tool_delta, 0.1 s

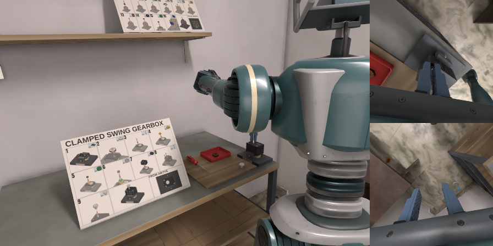R 617 350 912, 0 100 -1, -100 0 3, 40. L 319 432 1040, 0 100 0, 84 0 -54, 6. Base. Camera 530, -2 30 95, 100 6 0

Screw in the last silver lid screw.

R500500500 L500500501500500559498 B500500500
